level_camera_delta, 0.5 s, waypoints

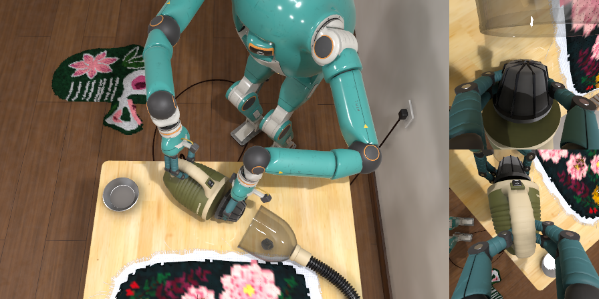R -111 1175 501, 19 92 -33, -57 -17 -81, 16, tips 0 -17 144, 12 17 146, -12 16 145. L 21 1281 423, -25 94 -23, -49 -32 -81, 64, tips 0 41 145, 12 -36 146, -12 -44 146. Camera 1354, 0 90 43, 100 0 0

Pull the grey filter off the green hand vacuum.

R500496501502500501497t500499500i500501500m500501500 L515493512500502500485t500468492i500526494m500527496
